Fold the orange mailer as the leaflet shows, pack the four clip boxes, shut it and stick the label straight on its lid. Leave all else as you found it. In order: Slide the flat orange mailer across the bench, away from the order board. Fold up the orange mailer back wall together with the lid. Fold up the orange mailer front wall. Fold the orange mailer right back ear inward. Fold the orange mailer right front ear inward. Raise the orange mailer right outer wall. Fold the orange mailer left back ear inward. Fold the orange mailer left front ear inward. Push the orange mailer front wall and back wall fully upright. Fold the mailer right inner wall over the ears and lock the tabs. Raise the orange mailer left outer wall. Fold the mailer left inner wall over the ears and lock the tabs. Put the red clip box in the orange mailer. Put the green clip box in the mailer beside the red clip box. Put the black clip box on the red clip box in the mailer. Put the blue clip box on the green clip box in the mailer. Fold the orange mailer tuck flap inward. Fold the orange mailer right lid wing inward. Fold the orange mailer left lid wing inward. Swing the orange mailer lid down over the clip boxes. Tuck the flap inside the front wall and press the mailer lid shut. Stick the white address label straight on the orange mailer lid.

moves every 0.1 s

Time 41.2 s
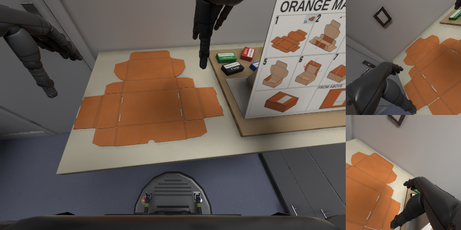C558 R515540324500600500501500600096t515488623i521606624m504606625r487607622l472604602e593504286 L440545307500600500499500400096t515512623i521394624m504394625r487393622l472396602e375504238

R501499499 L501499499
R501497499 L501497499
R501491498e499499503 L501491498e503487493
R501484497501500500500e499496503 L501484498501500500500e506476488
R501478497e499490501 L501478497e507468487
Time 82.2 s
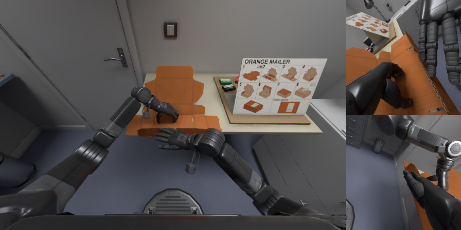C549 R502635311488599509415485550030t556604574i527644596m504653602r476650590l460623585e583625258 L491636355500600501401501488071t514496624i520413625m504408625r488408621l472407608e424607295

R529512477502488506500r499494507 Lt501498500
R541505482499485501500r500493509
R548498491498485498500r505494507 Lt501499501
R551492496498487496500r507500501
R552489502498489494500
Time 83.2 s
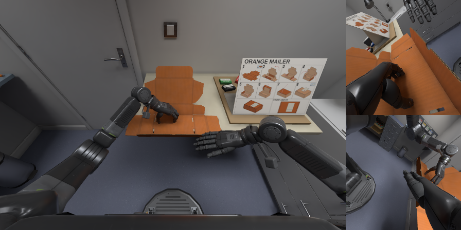C549 R550628306497600502401497516030t556604574i527644596m504653602r482645597l461623585e625591248 L491636355500600501401501488071t514497624i520413625m504409625r488408621l472407608e424607295

R550486510497498491500
R550485512498500490500
R550485514498501489500
R549485514498502489500
R532490509499502492500
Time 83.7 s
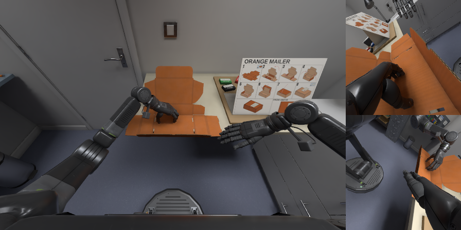C549 R579620312516599497402516515030t556604574i527644596m504653602r483645597l461623585e632575247 L491636355501600501401501488071t514497624i520413625m504409625r488408621l472407608e424607295

R512496504
hold
hold
hold
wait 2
R498500500
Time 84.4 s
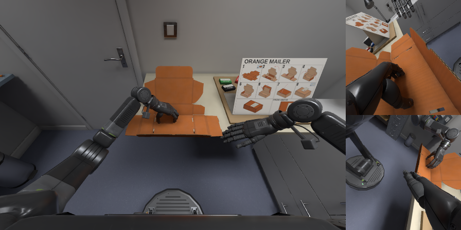C549 R580620313517598497403517516030t556604574i527644596m504653602r483645597l461623585e632573247 L491636355501600501401501488071t514497624i520413625m504409625r488408621l472407608e424607295

hold
hold
hold
Rt504494503m500491509r501490510l502496505
Rt502493503m500487512r503488512l504497504
Rt502493502m500487512r503487511l504497504
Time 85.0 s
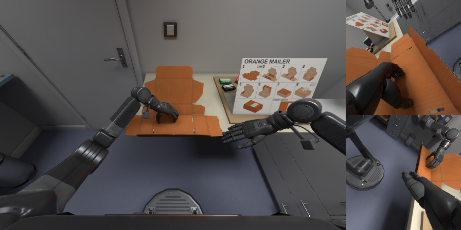C549 R580620312517598497403517516030t557599577i527644596m504645610r484637606l463620589e632573247 L491636355501600501401501488071t514497624i520413625m504409625r488408621l472407608e424607295

Rt502494499m499486510r502486510l500493506
Rt502493497m498485509r499485509l494488509
Rt501493497m497484509r494485508l493488509
Rt497495498m499484507r495484507l494487507
Rt496497500m501484506r498484506l495486506
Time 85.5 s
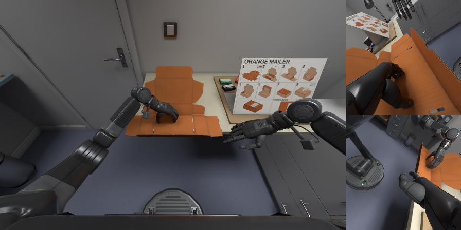C549 R580620312517598497403517516027t557589574i527644596m502619626r480611621l456602601e632573247 L491636355501600501401501488071t514497624i520413625m504409625r488408621l472407608e424607295

Rt495498500m502483505r501484505l497486506
Rt496498502m502483504r502484503l500486504
Rt496498503m501483503r502484502l503487504
Rt497498504m501483501r502484501l504487503
R498499504t497498503m500483500r502484500l504487502
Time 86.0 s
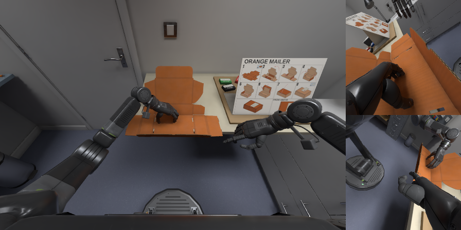C549 R580620312517598497403517516016t550586578i527644596m504591631r483584625l458580608e632573247 L491636355501600501401501488071t514497624i520413625m504409625r488408621l472407608e424607295

R493496520499506497500t498499502m500483499r502484499l504487501
R487493538498512494500m500483498r502484498l504487500
R483491549498515493500t499499501m501484497r502485497l505488499
R482492552498515492500t498499502m501484496r502485496l506489498
R483494552498513493500m500485495r502486495l504490497
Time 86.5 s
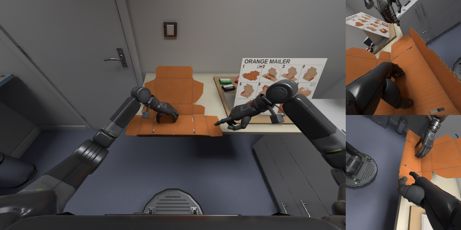C549 R574617333526596489411528535004t547585581i527644596m505564627r487559621l465560607e622586267 L491636355501600501401501488071t514497624i521413625m504409625r488408621l472407608e424607294

R485496552498510494500m500485494r502486494l503490496
R488500552499507495500t499500501m500486493r502487493l503490496
R489504552499505496500m500486492r502487492l503491495
R489506552500504497500m500487491r502488491l503491495
R489506551500504497500m501488490r501489491l504491494
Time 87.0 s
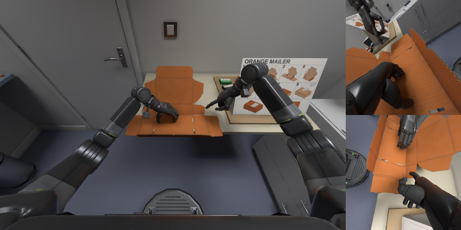C549 R568618360531593482418536544000t546585582i527644596m505541615r490538609l470545600e604587291 L491636355501600501401501488071t514497624i521413625m504409625r488408621l472407608e424607294

R491512541500503498500t501500499m500489490r501490490l504491493
R493520527500502499500t502501498m500490489r501490489l504491493
R495526512t502501498m500491489r501491489l503492492
R497527500t502501498m500493490r501493489l503493492
R496519490t499499501m500496492r501496492l503493491
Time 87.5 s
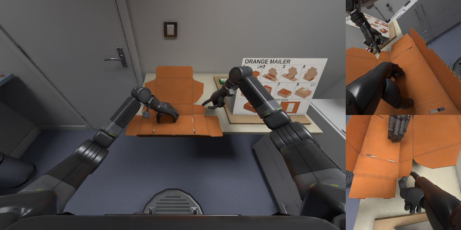C549 R565629369532593481420537546000t549586580i526644596m505526598r492524591l476531587e594587299 L491636355501600501401501488071t514497624i521413625m504409625r488408621l472407608e424607294

R494506483501499500500t491497506m500499494r501498493l499493491
R493498479501497501500t489497506i501499501m500500495r500500495l499495491
R493496477501494503500t490498504i502499501m500500495r500500495l499497493
R490495478502493504500t493499502i503499501m500500495r500501495l499499495
R484495482502493504500i504500501m500501495r500501495l499500495
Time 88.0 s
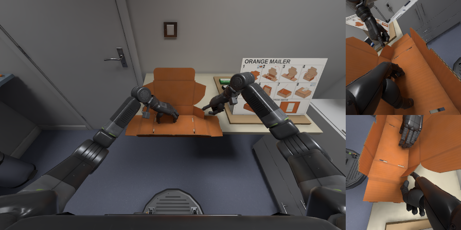C549 R561628358530594486415533541000t535583587i527643598m505526589r492523582l475525575e600591292 L491636355501600501401501488071t514497624i521413625m504409625r488408621l472407608e424607294

R479496488502493504500i504500500m500501496r500501495l499501496
R476498493501493504500i503501499m500501496r500501495l499501496
R474500499501495503500i502502497m500501495r500501496l500501496
R474501502i500504494r500501496l500501496
R476503506i498504494m500502496r500502496l500501496
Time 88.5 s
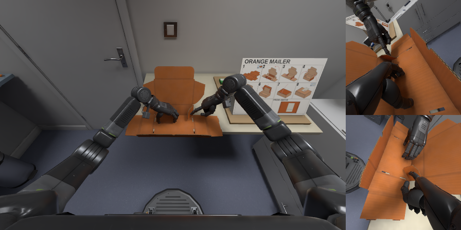C549 R550628357526596490410528535000t534583587i529643597m505528582r492525576l475526568e597594292 L491636355501600501401501488071t514497624i521413625m504409625r488408621l472407608e424607294

R479505510i497505493m500502496r500502496l500502496
R482507512i496503496m500502496r500502496l500502496
R486507513i496500501m500502496r499502496l500502497
R492505508500500500500i498496506m500502496r499502496l500502497
Ri501496506m500502496r499502496l500502497
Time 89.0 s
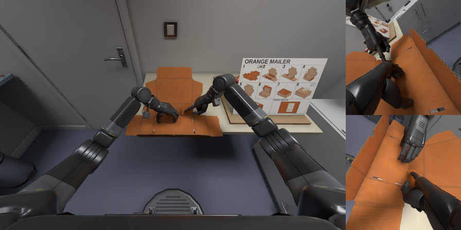C549 R542631362526596490410528534000t534583587i524645595m505531574r491529568l474530561e589594297 L491636355501600501401501488071t514497624i521413625m504409625r488408621l472407608e424607294

R500500501i504493508m500502496r500502496l500502497
Ri506493507m500502496r500503497l500503497
Ri506495505m500503496r500503497l500503497
Ri503500499m500503497r500503497l500503497
Ri498506493m500503497r500503497l500503497
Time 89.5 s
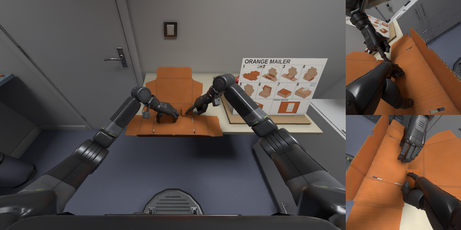C549 R542631362526596490410528534000t534583587i531638603m505535569r491533563l474534557e589594297 L491636355501600501401501488071t514497624i521413625m504409625r488408621l472407608e424607294

R500499499i493508491m500503497r500503497l500503498
R501499499i490510488m500503497r499503497
Ri489508489m500503497r499503498l501501499
Ri492504494
Ri499498502
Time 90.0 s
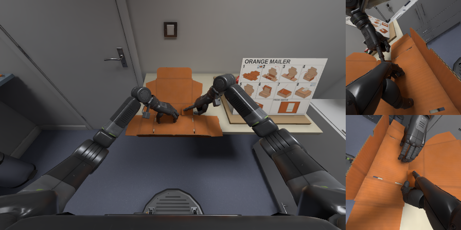C549 R542631362526596490410528534000t534583587i519650587m505540564r490538559l475537554e590594297 L491636355501600501401501488071t514497624i521413625m504409625r488408621l472407608e424607294

Ri508496507l501500500
Ri511492510
R503497496i510489513
R511493489i509488512
R520490485i505491508
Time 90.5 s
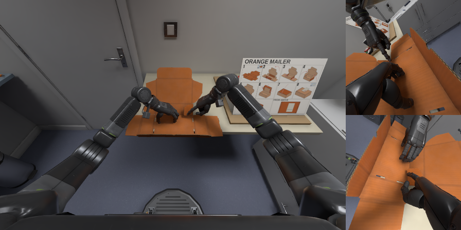C549 R544630360526596490410528535000t534583587i532638603m505540564r490538559l476537554e592594295 L491636355501600501401501488071t514497624i521413625m504409625r488408621l472407608e424607294

R527492487i498500500
R531495491i494507493
R534499495500499500500i494508492
R534502491499497500500i496506494
R534502481499494500500
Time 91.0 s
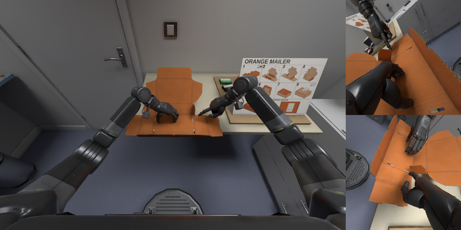C549 R560628355526596491410527533000t534583587i528642598m505540564r490538559l476537554e603593288 L491636355501600501401501488071t514497624i521413625m504409625r488408621l472407608e424607294

R533501470500492500500
R532501465500491500500
R527502463500493500500
R519505459499496500500
R510508455
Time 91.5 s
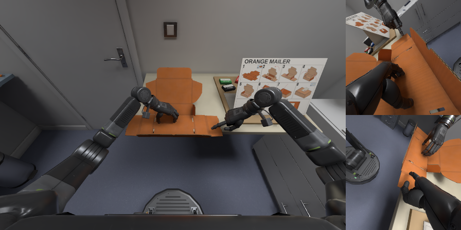C549 R576630334527596494406527521000t534583587i527644597m505540564r490538559l476537554e618591270 L491636355501600501401501488071t514497624i521413625m504409625r488408621l472407608e424607294

R502511453499502500500
R494511457500504500500
R485509467500505500500
R478505482
R473501498
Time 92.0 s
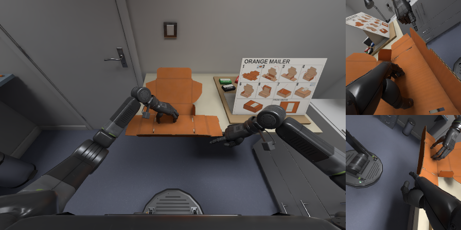C549 R571634318526596493407527526000t534583587i527644597m505540564r490538559l476537554e625588256 L491636355501600501401501488071t514497624i520413625m504409625r488408621l472407608e424607295

R476498511
R486497518
R496496521499499500500
R499495522499498500500
R496494523500497500500
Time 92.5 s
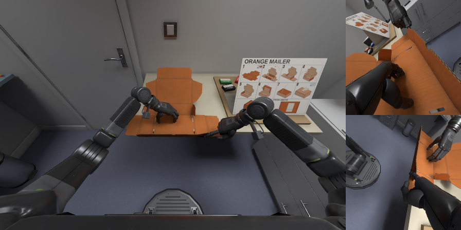C549 R565633327526596493407527524000t534583587i527644597m505540564r490538559l476537554e619593265 L491636355501600501401501488071t514497624i521413625m504409625r488408621l472407608e424607295

R494494523500496499500
R491493523500496499500i498500500
R487493522500496500500i497501498
R483493520501496500500i496502497
R480494517501496500500i495503495
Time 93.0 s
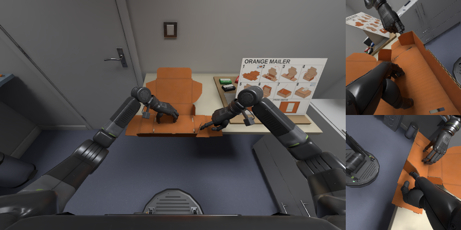C549 R560630337527596495406528517000t534583587i526642598m505540564r490538559l476537554e611595277 L491636355501600501401501488071t514497624i521413625m504409625r488408621l472407608e424607294

R477496512500495500500i497504495
R475498508500495500500i499504496
R474500502500495500500i503501500
R474502497500495500500i506499502
R477504493500495500500i508496505
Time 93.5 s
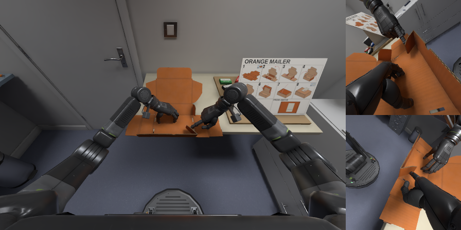C549 R546630340528596498404528508000t534583587i528645596m505540564r490538559l476537554e603597285 L491636355501600501401501488071t514497624i521413625m504409625r488408621l472407608e424607294

R481506490500495500500i507495504
R486505490500496500500i504501499
R493503494i499504494
Ri493505493
Ri489503494
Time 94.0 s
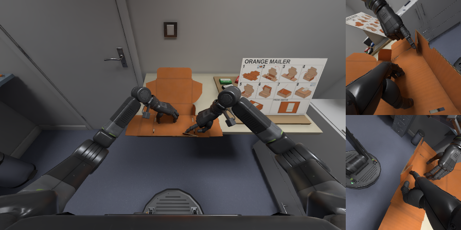C549 R542631337528596499404528504000t534583587i527646593m505540564r490538559l476537554e601599285 L491636355501600501401501488071t514497624i521413625m504409625r488408621l472407608e424607294

R500499500i489500498
Ri493498504
Ri502496506
Ri511496507
R500499499500501500500i511494508
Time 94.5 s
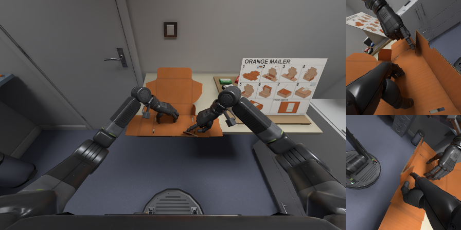C549 R542631337528596499404528504000t534583587i523643597m505540564r490538559l476537554e601599285 L491636355501600501401501488071t514497624i521413625m504409625r488408621l472407608e424607294

R503498497500508500500i511495506
R506497496500515500500i510497502
R508496495500518500500i506504495
R509496495500517500500i498505494
R517495499500513500500i489506494
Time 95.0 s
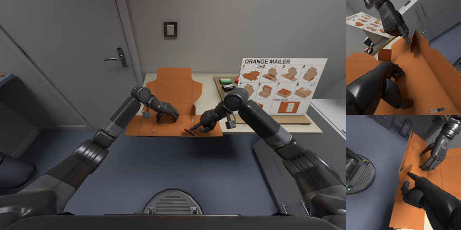C549 R545630335527596493408528527000t534583587i534641600m505540564r490538559l476537554e605599281 L491636355501600501401501488071t514497624i521413625m504409625r488408621l472407608e424607294

R526496501500509500500i489505494
R533498499500506501500i492505494
R534502492501504502500i500503495
R535505482503507505500i504502497
R533507475504511508500i504501499
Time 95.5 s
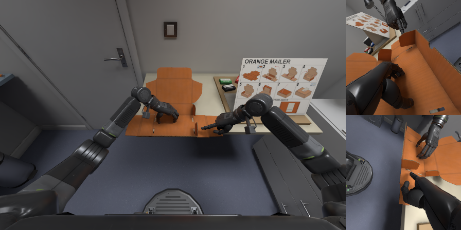C549 R563631329520598491412522542000t534583587i525644596m505540564r490538559l476537554e616595267 L491636355501600501401501488071t514497624i521413625m504409625r488408621l472407608e424607294

R528508472505513509500
R522507473505514509500
R515507474505516508500i501500500
R510507476505516507500
R507508478505515506500e517457468
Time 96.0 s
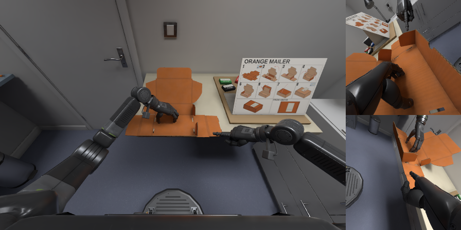C549 R571634317505600497423505563000t534583587i527646594m505540564r490538559l476537554e631580241 L491636355501600501401501488071t514497624i521413625m504409625r488408621l472407608e424607295

R505508481504514505500e516447481
R500514484504513505500e509464487
R496523487504512505500
R496531491503511504500
R495533497503510502500
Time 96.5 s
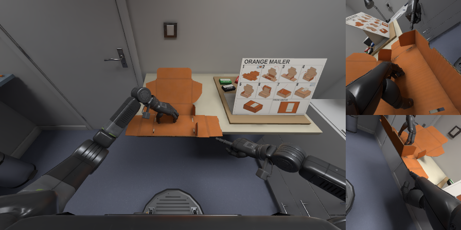C549 R572646309496600505441493580000t534583587i527646595m505540564r490538559l476537554e633573230 L491636355500600501401501488071t514497624i520413625m504409625r488408621l472407608e424607295

R495527505502507501500
R496516514501504501500
R498506521
R499502523500501500500
R500496519499500499500
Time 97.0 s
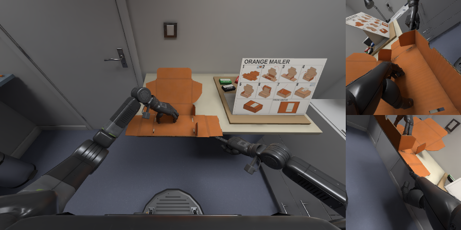C549 R571652317495600507446491583000t534583587i528645595m505540564r490538559l476537554e627588230 L491636355500600501401501488071t514497624i520413625m504409625r488408621l472407608e424607295

R502487511499498499500i499501499
R503480505498497499500i499503495
R502476505498497498500i499504494
R500474506497496498500i499504494
R498471508496495498500i499504494
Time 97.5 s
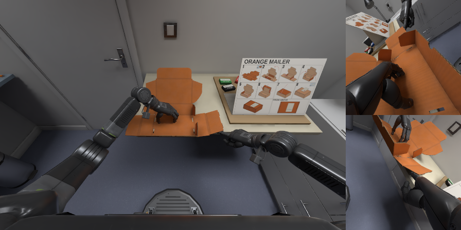C549 R572642320498600504441496581000t534583587i527647593m505540564r490538559l476537554e630582236 L491636355500600501401501488071t514497624i520413625m504409625r488408621l472407608e424607295

R495468509496493497500i499504494
R491465510496493496500i501504494
R486466511496492496500i502503494
R481467513496490497500i503501498
R476471513498488499500i504500500
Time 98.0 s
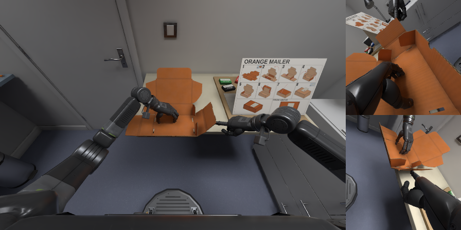C549 R567626325504600496430506571000t534583587i527649590m505540564r490538559l476537554e628584249 L491636355500600501401501488071t514497624i520413625m504409625r488408621l472407608e424607295

R471476513500488501500
R469484512501488502500
R470492510502489502500i500501499
R473498508502490502500i498500500
R475500507501491502500i496499502
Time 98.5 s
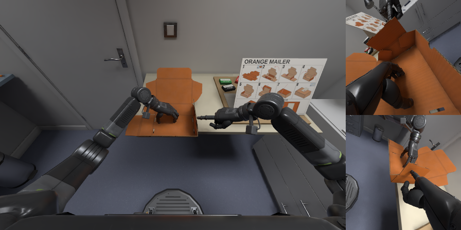C549 R551619331502600499416502554000t534583587i527648591m505540564r490538559l476537554e620592263 L491636355500600501401501488071t514497624i521413625m504409625r488408621l472407608e424607294

R477501507501493502500i496497504
R478502506501493502500i497496505
R483502504501495501500i500497504
Ri504497503
R497501501i508498501
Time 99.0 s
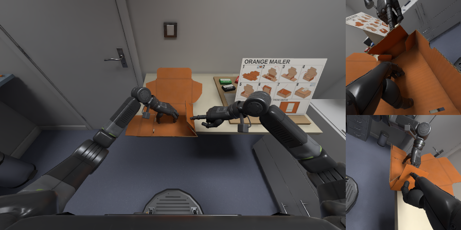C549 R544619333500600500412500547000t534583587i524643598m505540564r490538559l476537554e615596269 L491636355500600501401501488071t514497624i521413625m504409625r488408621l472407608e424607294

Ri511501498
Ri510500498
Ri507501498
R505499499499501499500i500501499
R519497495499506498500i493501500
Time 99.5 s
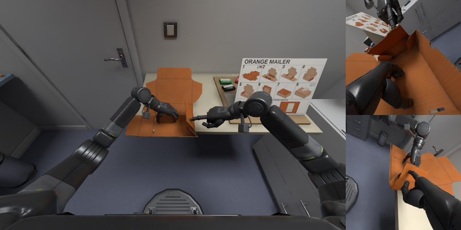C549 R546619332500600500413500549000t534583587i533645595m505540564r490538559l476537554e615595269 L491636355501600501401501488071t514497624i521413625m504409625r488408621l472407608e424607294

R531497492499510497500i488499502
R537500490498513497500i488497504
R536505490498514498500i489496504
R532512489499513498500i496497503
R529517490499511499500i504500500
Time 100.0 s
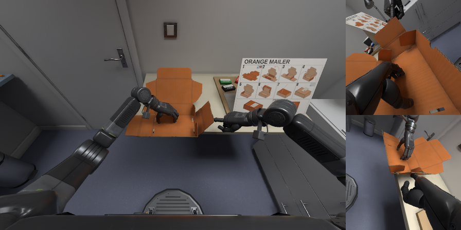C549 R564622327504600497426505567000t534583587i518640600m505540564r490538559l476537554e626586254 L491636355501600501401501488071t514497624i521413625m504409625r488408621l472407608e424607295

R528519491500507500500i508502498e513483471
R528515495500501500500i507503497
R528504502500492499500i504502498
R527493509499485498500
R524486513499482499500
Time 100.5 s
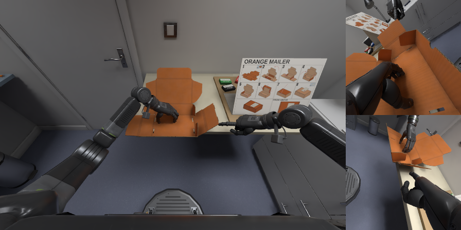C549 R579625327505600497420506560000t534583587i526644597m505540564r490538559l476537554e631578247 L491636355500600501401501488071t514497624i521413625m504409625r488408621l472407608e424607295

R519483515499481499500
R514478518500482500500
R509473522500482501500
R504470525500482501500
R500472523500484501500
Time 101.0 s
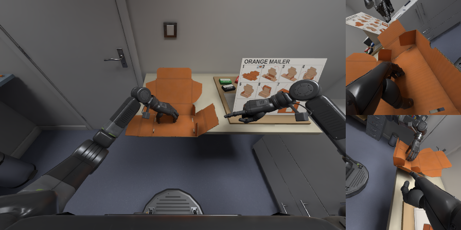C549 R585614336504600498406504533000t534583587i526644597m505540564r490538559l476537554e626582260 L491636355500600501401501488071t514497624i521413625m504409625r488408621l472407608e424607295

R498484514
R499495504500498500500
hold
hold
Rt500500501i500499501
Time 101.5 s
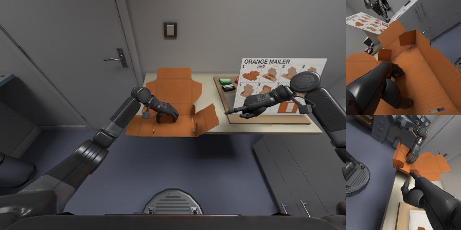C549 R585610339503600499403504526000t534583587i526644597m505540564r490538559l476537554e624582266 L491636355501600501401501488071t514497624i521413625m504409625r488408621l472407608e424607294

Rt501490514i500492509m500499509
Rt497461534i499480518m500504532r500500502l500500501
Rt489430537i498472522m500531555r500501504l501501503
Rt486420521i498473517m501564549r500501504l502501504
Rt486444504i498481510m501560526r500502504l503502504
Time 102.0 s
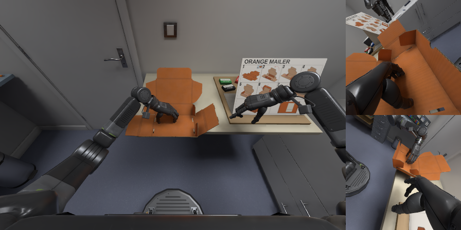C549 R585610339503600499404504526059t525518628i525615620m505569621r490538563l477537557e624582266 L491636355501600501401501488071t514497624i521413625m504409625r488408621l472407608e424607294

Rt490470495m501535505r500502504
Rm501513499r500501502
hold
hold
hold
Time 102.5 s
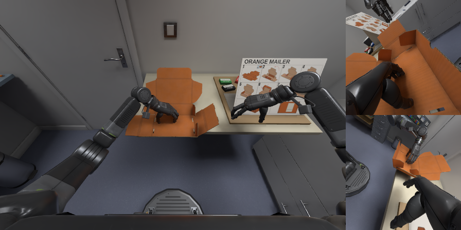C549 R585610339503600499404504526096t515488623i523606624m507606625r490540566l479539559e624582266 L491636355501600501401501488071t514497624i521413625m504409625r488408621l472407608e424607294

R477493504500501500500t500509501i500496501m500495500 L498493498
R456486507501503501500t500510501i500490501m500490500 L498477498
R445482507501503501500t500509501i500488501m500488500 L498462500t501501500i500498500m500500501
R446482506500503501500t499507500i500490500m500489500 L498458499
R456485504500503501500i500496500m500495500 L498466498
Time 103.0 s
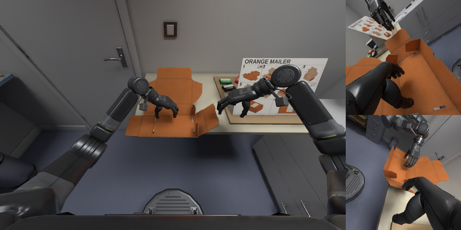C549 R565604342502600499405503530079t515499624i523593626m507594625r490540566l479539559e618585275 L491624354500600500401500488072t515497624i521410625m504410625r488408621l472407608e423603297

R477491501t500507501 L499482498
Rt500501500i500499500m500499500 L499495499
L500499499
R495497499 L499495499
R481493501501501501500 L496485499
